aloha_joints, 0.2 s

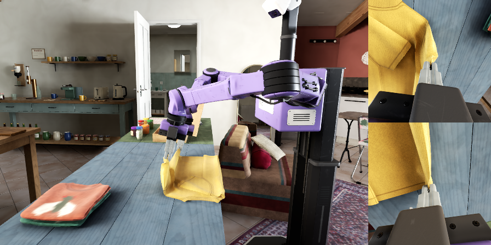R joints 101 22 63 97 -74 -74 12, 531 -36 856, 21 -2 -98, 97 -8 21, 3. L joints 107 54 65 102 -69 -81 155, 568 272 917, 21 -2 -98, 97 -9 22, 3. Torso joints 734. Base. Camera 512 1115 1197, 0 -98 -19, -100 0 0
[1.875, 0.951, 1.133, 1.774, -1.197, -1.410, 2.702, 0.03, 1.762, 0.383, 1.104, 1.686, -1.296, -1.299, 0.209, 0.03, 0.734, 0.000, 0.000, 0.000]

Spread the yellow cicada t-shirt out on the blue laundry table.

[1.932, 1.091, 1.095, 1.992, -1.295, -1.407, 2.796, 0.04, 1.796, 0.393, 1.077, 1.782, -1.377, -1.277, 0.310, 0.04, 0.734, 0.000, 0.000, 0.000]
